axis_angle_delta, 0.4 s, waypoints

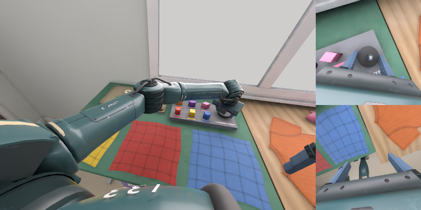R 328 -257 965, 0 0 -100, 0 -100 0, 110. L 633 -99 830, 46 -19 -87, -40 -92 -1, 59. Base. Head 24 41. Camera 106 35 1250, 69 31 -66, 41 -91 0

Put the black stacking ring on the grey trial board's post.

right position: 0.0 0.0 0.0
left position: 0.0 -0.1 -1.0; rotation: -0.81 -0.49 -0.32 0.2; gripper: 4.9
base: 0.0 0.0 0.0
